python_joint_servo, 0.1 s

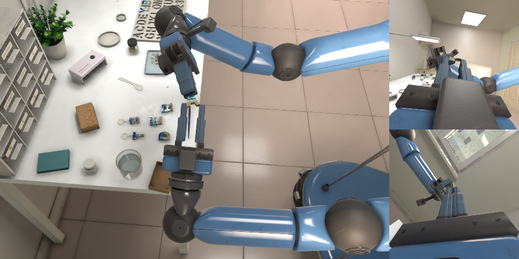R joints 12 60 56 98 -105 50, 682 -127 288, -8 100 2, 40 2 92, 4. L joints -10 61 29 124 -93 -91, 678 -82 275, -20 -81 55, -98 21 -4, 24. Torso joints 336. Camera 730 325 798, -8 -57 -82, -99 13 1
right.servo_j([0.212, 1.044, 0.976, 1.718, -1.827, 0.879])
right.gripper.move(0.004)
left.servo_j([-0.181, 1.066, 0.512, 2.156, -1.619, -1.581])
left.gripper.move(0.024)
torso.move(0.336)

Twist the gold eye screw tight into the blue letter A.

right.servo_j([0.212, 1.040, 0.985, 1.717, -1.826, 1.000])
right.gripper.move(0.007)
left.servo_j([-0.181, 1.066, 0.512, 2.156, -1.620, -1.582])
left.gripper.move(0.000)
